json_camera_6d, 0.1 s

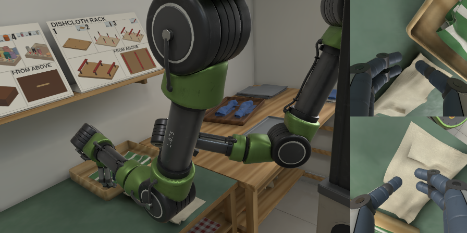R 11 216 960, 13 88 45, -15 47 -87, 20, tips 0 -19 146, 12 18 147, -12 18 146. L -227 233 999, 13 88 45, 15 -46 87, 20, tips 0 19 146, 12 -18 146, -12 -18 147. Base. Camera 635, -12 -93 -35
{"right": {"position": [0.011, 0.216, 0.960], "rotation": [0.979, -0.050, -0.195, -0.150, 0.466, -0.872], "gripper": 0.020, "thumb": [0.000, -0.019, 0.146], "index": [0.012, 0.018, 0.147], "middle": [-0.012, 0.018, 0.146]}, "left": {"position": [-0.227, 0.233, 0.999], "rotation": [-0.980, 0.049, 0.195, 0.150, -0.464, 0.873], "gripper": 0.020, "thumb": [0.000, 0.019, 0.146], "index": [0.012, -0.018, 0.146], "middle": [-0.012, -0.018, 0.147]}, "base": [0.000, 0.000, 0.000]}

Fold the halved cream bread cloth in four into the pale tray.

{"right": {"position": [0.011, 0.216, 0.959], "rotation": [0.979, -0.050, -0.195, -0.150, 0.467, -0.872], "gripper": 0.020, "thumb": [0.000, -0.019, 0.146], "index": [0.012, 0.018, 0.147], "middle": [-0.012, 0.019, 0.147]}, "left": {"position": [-0.227, 0.233, 0.998], "rotation": [-0.980, 0.049, 0.195, 0.150, -0.464, 0.873], "gripper": 0.021, "thumb": [0.000, 0.020, 0.146], "index": [0.012, -0.018, 0.146], "middle": [-0.012, -0.018, 0.147]}, "base": [0.022, -0.043, 0.086]}
